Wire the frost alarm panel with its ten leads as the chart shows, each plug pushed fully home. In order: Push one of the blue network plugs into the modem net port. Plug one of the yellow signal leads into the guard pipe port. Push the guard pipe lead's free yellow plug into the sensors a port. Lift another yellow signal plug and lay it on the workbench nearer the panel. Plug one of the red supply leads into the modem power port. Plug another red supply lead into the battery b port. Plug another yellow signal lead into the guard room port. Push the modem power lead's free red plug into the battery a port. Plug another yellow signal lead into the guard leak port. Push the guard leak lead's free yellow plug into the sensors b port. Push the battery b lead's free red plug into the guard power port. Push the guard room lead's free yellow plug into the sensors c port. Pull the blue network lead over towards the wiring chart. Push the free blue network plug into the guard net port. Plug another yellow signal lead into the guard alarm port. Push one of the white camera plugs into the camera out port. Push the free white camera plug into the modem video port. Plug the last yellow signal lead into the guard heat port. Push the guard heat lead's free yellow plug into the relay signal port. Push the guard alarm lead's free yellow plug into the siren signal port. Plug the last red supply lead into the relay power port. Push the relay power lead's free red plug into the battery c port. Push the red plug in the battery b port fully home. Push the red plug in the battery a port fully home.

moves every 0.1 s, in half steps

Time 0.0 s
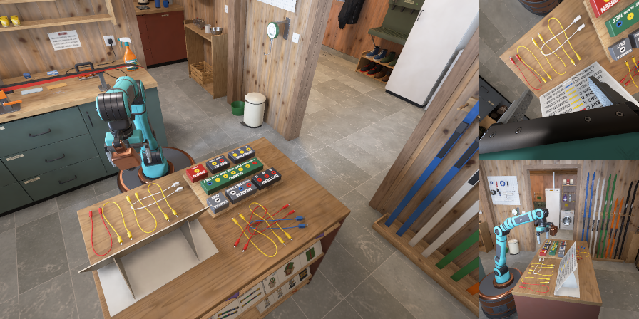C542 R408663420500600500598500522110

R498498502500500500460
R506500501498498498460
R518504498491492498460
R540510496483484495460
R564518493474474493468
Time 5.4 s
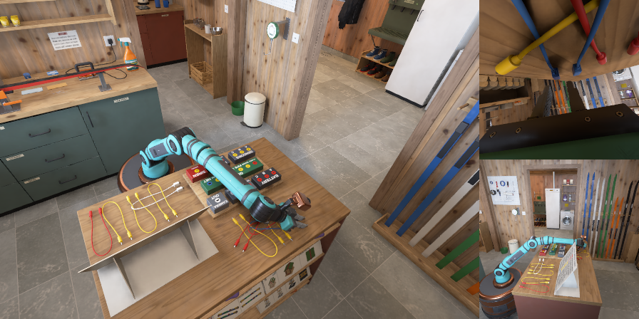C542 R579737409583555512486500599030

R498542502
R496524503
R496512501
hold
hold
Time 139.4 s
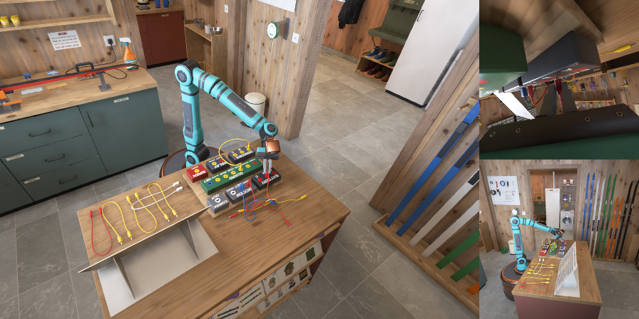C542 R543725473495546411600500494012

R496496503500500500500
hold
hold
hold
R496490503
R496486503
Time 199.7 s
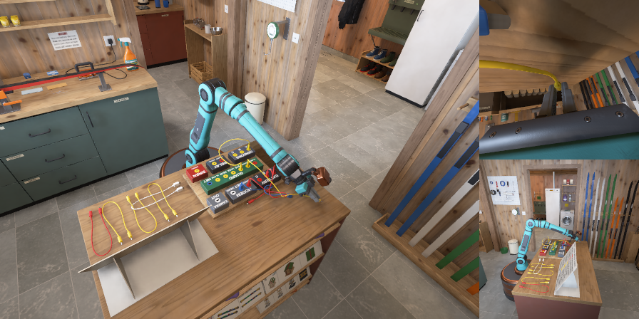C542 R603735442569566470540500592012

R498460502
R498478502
hold
hold
hold
R500486502
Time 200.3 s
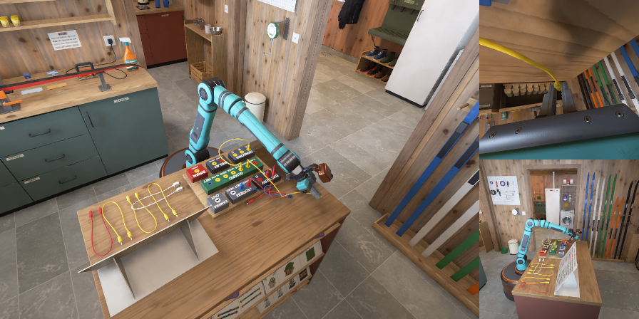C542 R603731442569566470540500592012

R503472504500502500500
R506450507
R510428510
R515406513498502500500
R517392515
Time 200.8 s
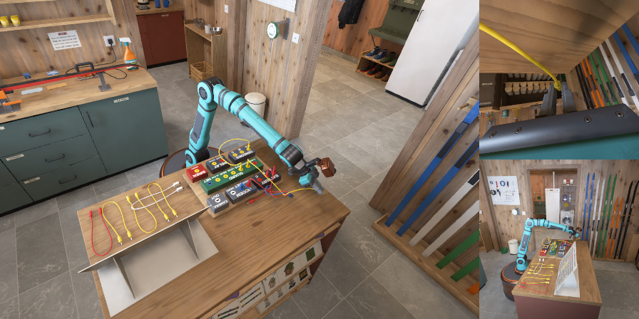C542 R605721443569566469541500591012

R520382516500502498500
R520378516500504498500
R518378517
R514380519
R505386523500502498500
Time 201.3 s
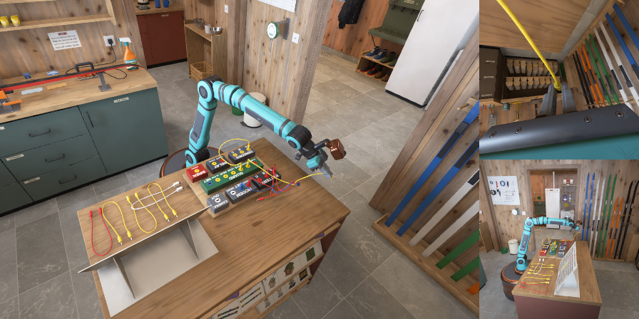C542 R609698446568566467543501590012

R498392527
R486398532500502500500
R479404535500502500500
R473410536500504500500
R469410537
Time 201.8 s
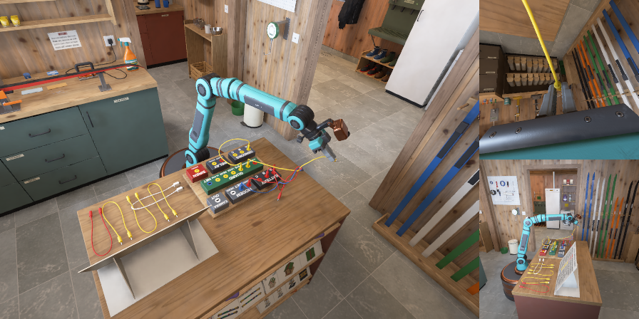C542 R608679452568565466544500590012

R467410540
R469412539500502500500
R471420537
R474428532500502500500
R480446523
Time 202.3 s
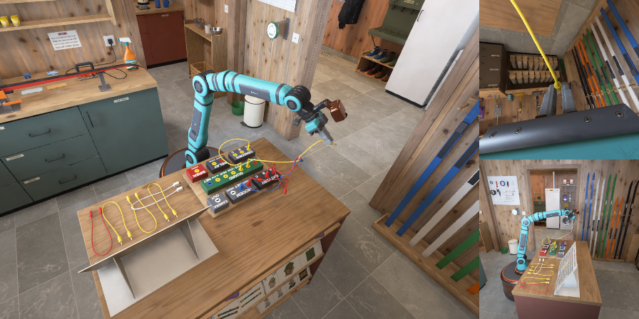C542 R601661460567565465546500589012

R487462515
R492478510
R493486508
hold
hold
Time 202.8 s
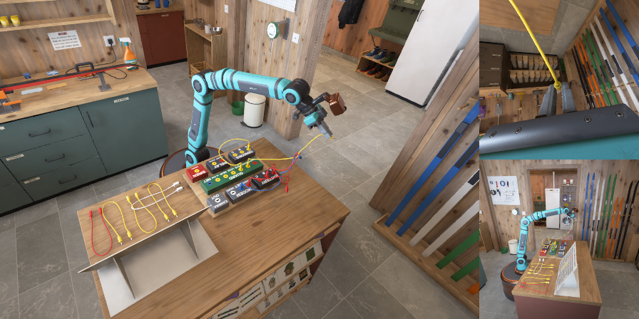C542 R600656462567565465546500589012

hold
hold
hold
hold
hold
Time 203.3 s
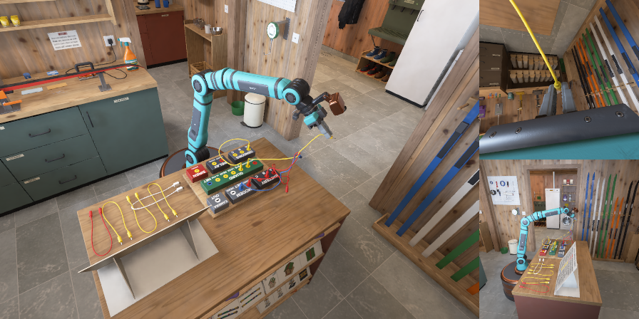C542 R600656462567565465546500589012

hold
hold
R501496512500498500500
R505498525500492500500
R512500549500484500500
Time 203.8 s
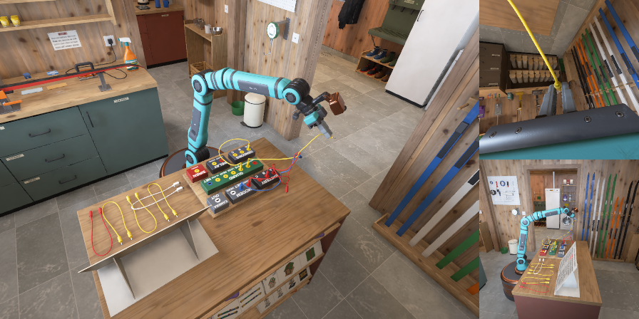C542 R600656463567566466545500589012

R517502570500476500500
R522504594500468500500
R527506611500460500500
R530508621502456500500
R528510623502456500500
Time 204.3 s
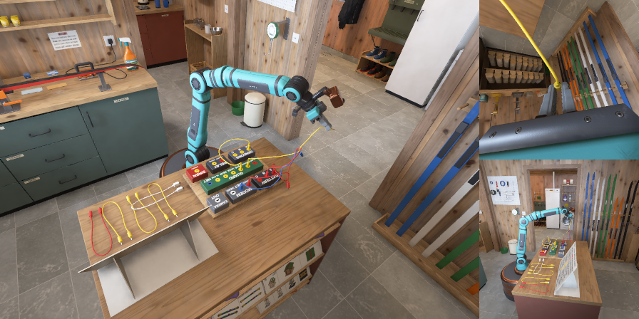C542 R605658478572566479528501596012

R522510624502456500500
R516514625502456500500
R508518625502454500500
R502522626502454500500
R494524626500454500500
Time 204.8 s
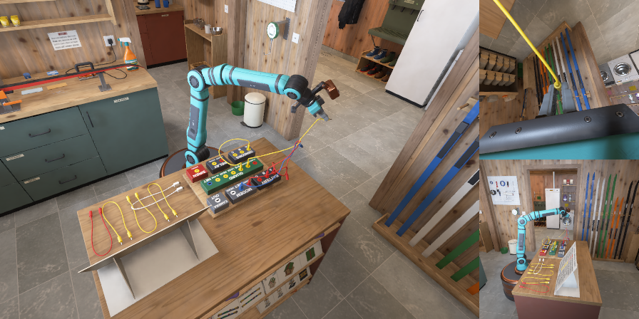C542 R609662506575566504494501600012

R491526624500456500500
R489526615502458500500
R490522600502462500500
R491516575502472502500
R494510550500482502500
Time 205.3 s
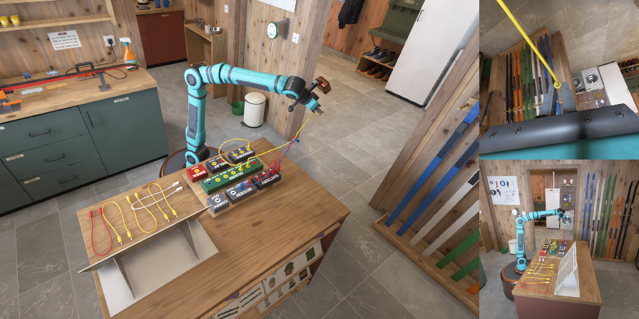C542 R608667528572565525467501594012

R494504530500490502500
R495502517500494500500
R496500511
hold
hold
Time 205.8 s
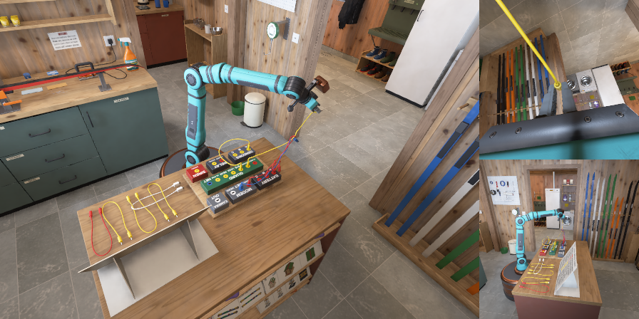C542 R607668532570566528462500593012

hold
hold
hold
hold
hold
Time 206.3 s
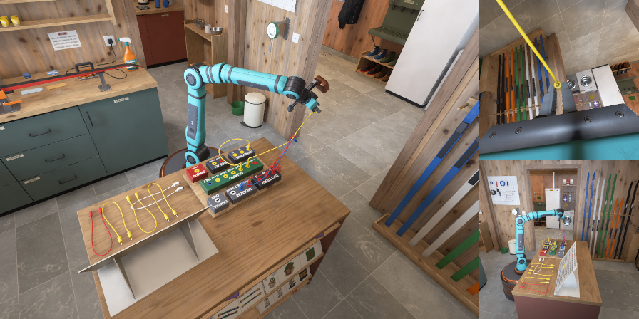C542 R607668532570566528462500593012

hold
hold
hold
hold
hold
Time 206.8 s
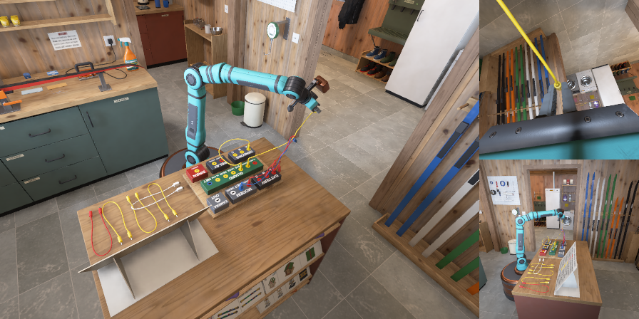C542 R607668532570566528462500593012

hold
R498492488500504500500
R496486470500508500500
R493478438500518500500
R489472410500528500500
